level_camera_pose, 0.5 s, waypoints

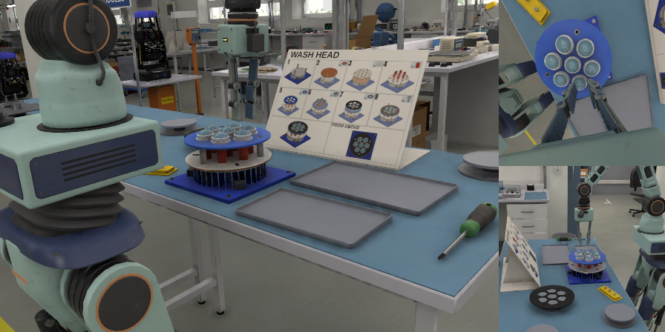R -24 200 1059, -5 100 0, 76 4 65, 26. Base. Camera 371, -2 30 95, 100 6 0
R494550515495600500576504565026 B500500500

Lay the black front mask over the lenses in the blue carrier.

R495550537458590512590539522026
